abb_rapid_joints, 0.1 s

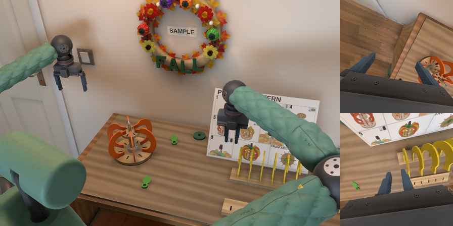R joints 122 41 -114 104 112 -82 39, 755 -170 201, 0 0 -100, 31 -95 0, 26. L joints 118 78 -96 106 101 -108 54, 639 573 265, 0 0 -100, 42 -91 0, 110. Torso joints 516. Camera -173 -580 1022, 66 49 -57, 57 -82 -5
T_ROB_R: MoveAbsJ [122.1,40.8,-113.9,104.0,112.4,-82.4,38.6], vmax, fine, tool0;
T_ROB_R: g_MoveTo 26.3;
T_ROB_L: MoveAbsJ [118.3,78.5,-96.3,105.6,101.2,-108.5,53.7], vmax, fine, tool0;
T_ROB_L: g_MoveTo 110.0;
Set_torso [515.9];

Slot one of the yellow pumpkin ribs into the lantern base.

T_ROB_R: MoveAbsJ [122.4,43.2,-114.7,103.9,111.8,-83.1,37.0], vmax, fine, tool0;
T_ROB_L: MoveAbsJ [118.2,78.5,-96.3,105.5,101.2,-108.5,53.7], vmax, fine, tool0;
